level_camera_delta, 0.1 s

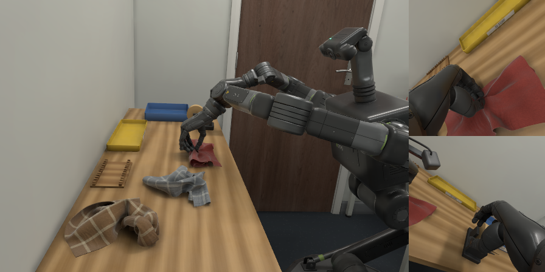R 78 298 1328, -42 91 -1, -91 -42 -1, 30, tips 15 24 124, 24 69 125, 6 70 125, -10 40 66, -21 39 59. L -23 406 1085, 0 100 0, 100 0 6, 0, tips 16 -29 123, 21 -43 123, 4 -45 124, -12 -59 121, -28 -82 109. Base. Camera 1231, 2 32 95, 100 -6 0

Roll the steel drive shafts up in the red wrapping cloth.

R500500500500500500499t500499500i500501500m500500500r500500500l500500500 L501499500500500500501t500493498i499503499m500502499r500500500l500500500 B500500500
